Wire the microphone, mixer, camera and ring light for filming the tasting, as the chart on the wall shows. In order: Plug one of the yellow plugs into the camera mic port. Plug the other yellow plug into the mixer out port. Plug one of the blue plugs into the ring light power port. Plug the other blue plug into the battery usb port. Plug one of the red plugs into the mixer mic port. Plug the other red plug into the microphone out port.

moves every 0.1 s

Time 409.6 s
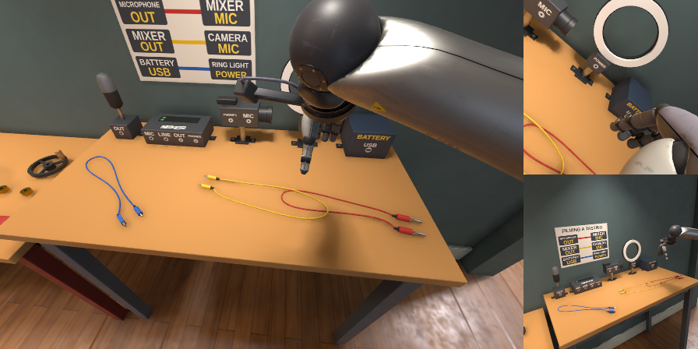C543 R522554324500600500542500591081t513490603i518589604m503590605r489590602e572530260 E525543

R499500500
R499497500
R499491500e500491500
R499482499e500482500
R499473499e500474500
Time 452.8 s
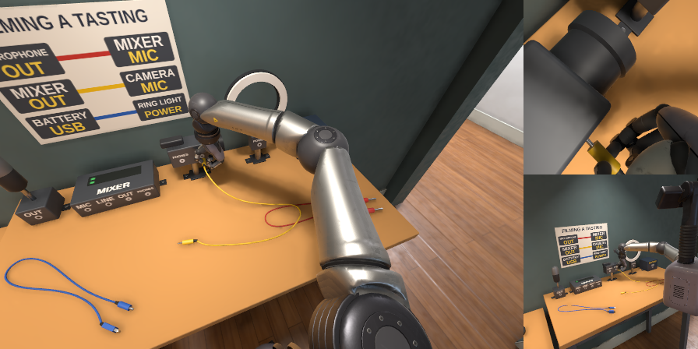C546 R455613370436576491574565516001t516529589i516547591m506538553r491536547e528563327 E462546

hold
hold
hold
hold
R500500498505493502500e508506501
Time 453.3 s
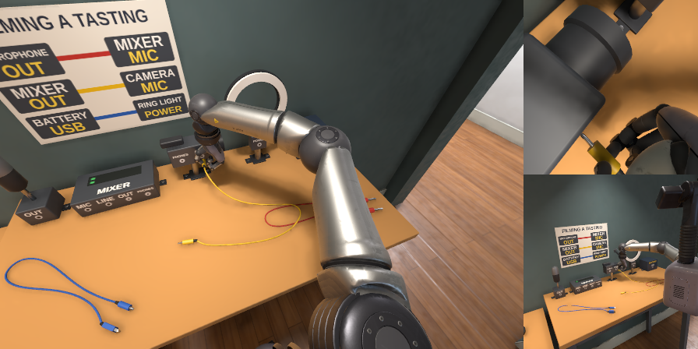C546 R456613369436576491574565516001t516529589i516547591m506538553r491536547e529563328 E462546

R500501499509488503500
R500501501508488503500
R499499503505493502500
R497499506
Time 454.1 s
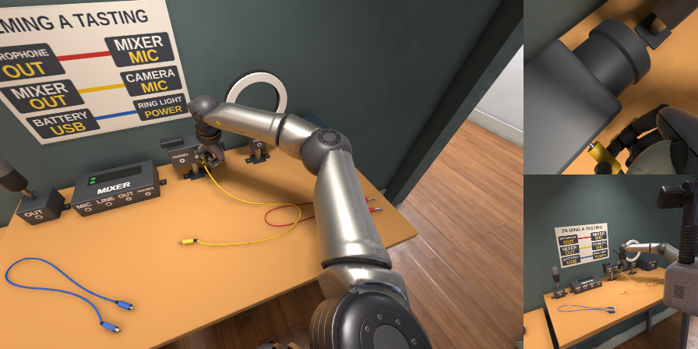C545 R455613372435575489570565530001t516529589i516547591m506538553r491536547e530565328 E462546

hold
hold
R498499502
R497499504
R496499506
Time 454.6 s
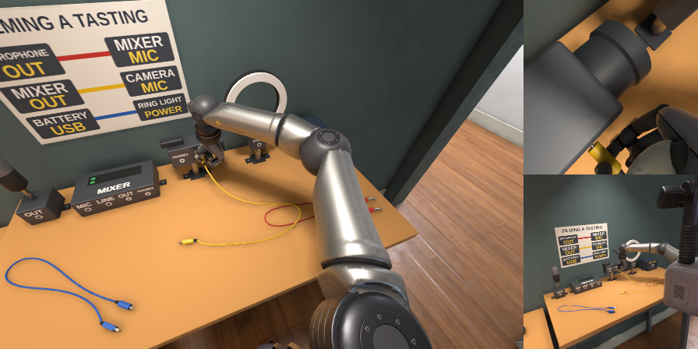C545 R454613373435575489570565530001t515529589i516547591m506538553r491536547e529565328 E462546

R495499507501500498500
R496500506505500489500
R496499505509500479500
R495499505512500471500
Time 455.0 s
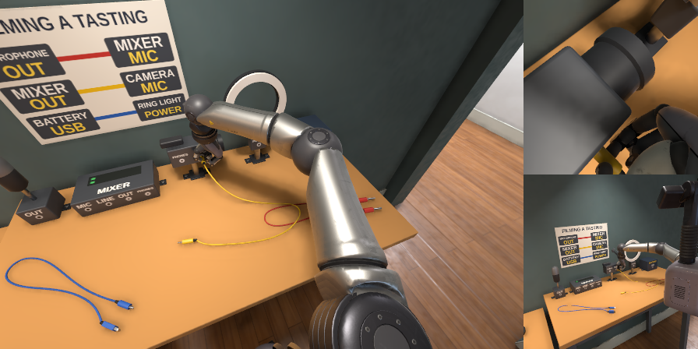C545 R454613374442581492575557532001t514530589i515547591m506538553r491536547e523564328 E462546

R495498505512500471500t503516492i504482486
R495499506505500487500
R496499506497500508500
R497500507491500524500
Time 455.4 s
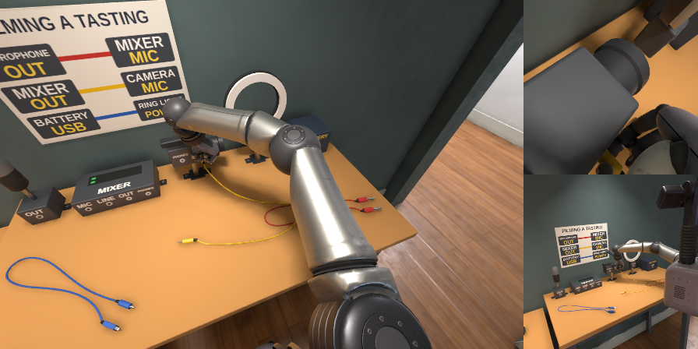C545 R454614376458591498584540536001t514529589i516547591m506538553r491536547e516562327 E462546

R498500505489500529500
R498499504492500523500
hold
hold
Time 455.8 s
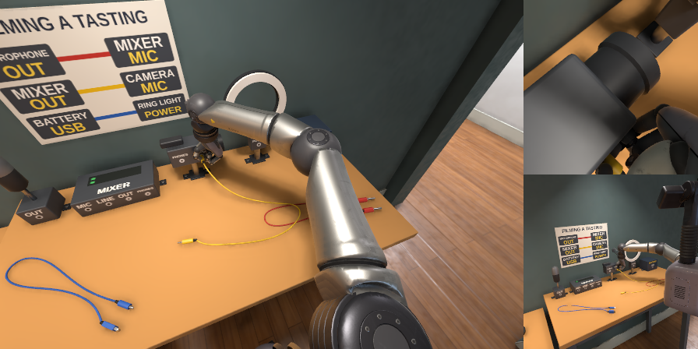C545 R453613376436576490571564530001t514529589i516547591m506538553r491536547e525565328 E462546

hold
hold
R497499501
R498499499
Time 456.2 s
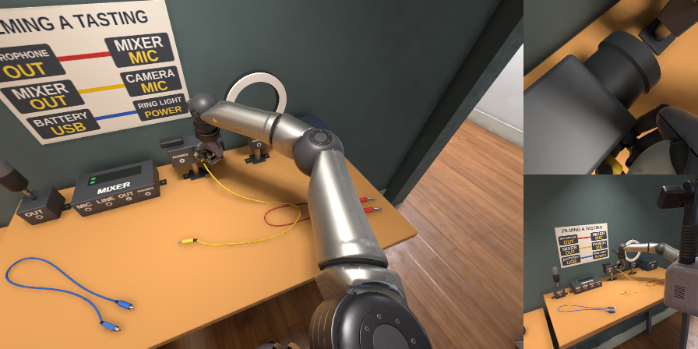C545 R453613376435575490570565530001t514529589i516547591m506538553r491536547e526565329 E462546

R499499496
R500499495
R500499495
hold
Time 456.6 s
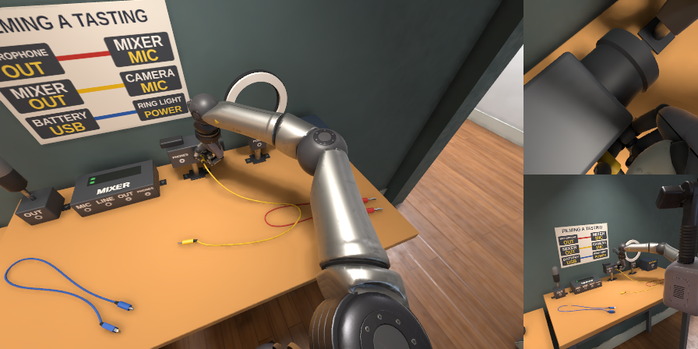C546 R454613374435575490570565530001t516529590i516547590m506538553r491536547e528565328 E462546

hold
hold
R499499498t501513494i503487491
R499499500t500505498i501495497
Rt500499500i500501500
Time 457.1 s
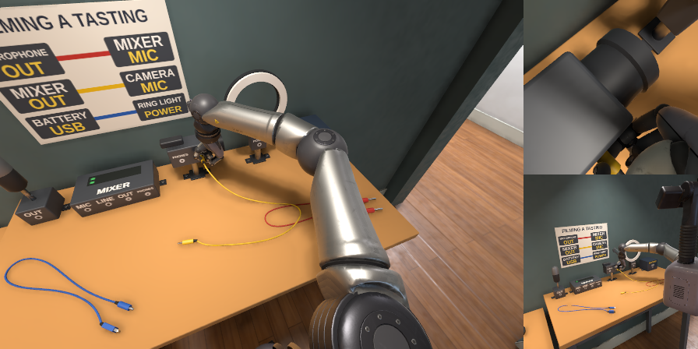C546 R454613374435575489570565530002t516528590i516547591m506538553r491536547e528565328 E462546

R501498499t500498500i500502500
R507493495t500497500i500502499
R515487489501500501500t500496500i500503500
R522482477504500502500t499494501i499508500m500499504r500499504
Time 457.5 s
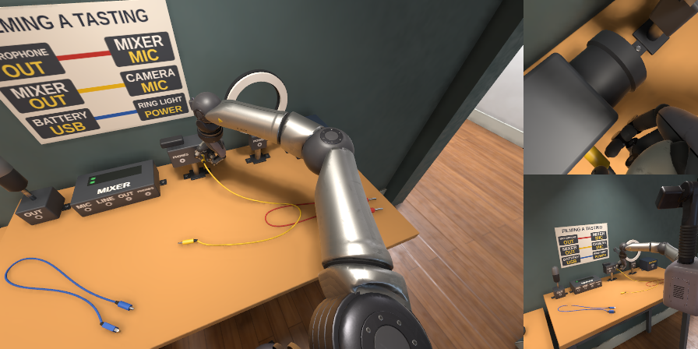C546 R457611373434575490569565531008t516524590i516551591m506538553r491536547e531564327 E462546

R526480466508501503500t499497501i499507501m500498506r500497505
R524483462509501503500m500499507r500498505
R519486466508501503500m500500505r500499504
R513490473506500502500m500500504r500500504
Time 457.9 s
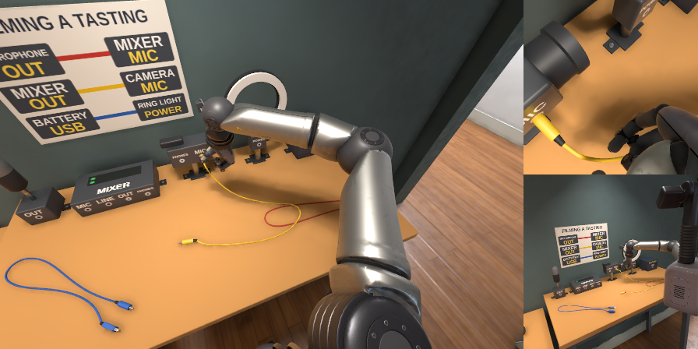C545 R463606363432573497568565536012t515522591i515557591m506537560r491534552e545562325 E462546

R509493481505500501500
R505496488
hold
hold
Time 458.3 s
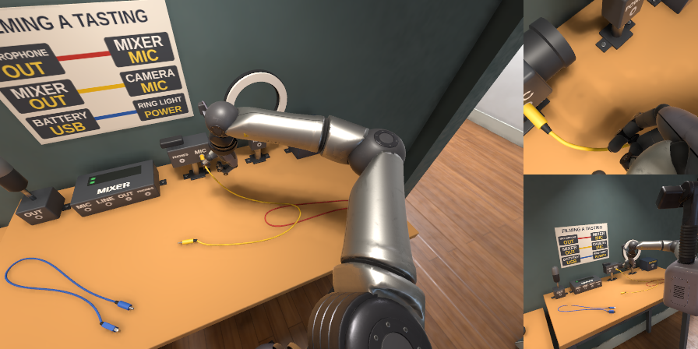C546 R466604359431572500567564538012t515522591i515557591m506536562r491534555e550562324 E462546

hold
hold
R513502499502494498500
R527504498505488496500
R545506497509481493500
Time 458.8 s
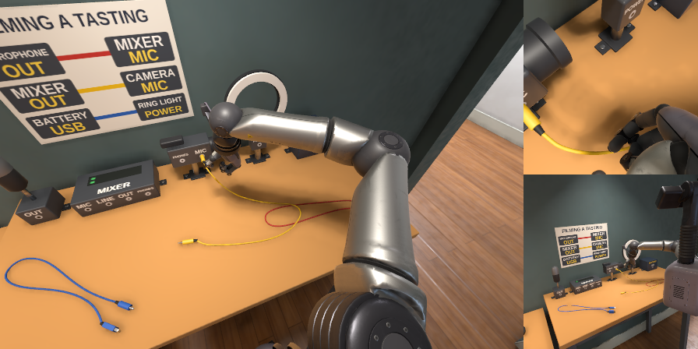C546 R468605358432573499566562541012t515522591i515557591m506536562r491534555e554563323 E462546

R557508496512476490500
R563509495513472488500
R566510494513471488500
R566510494513470488500
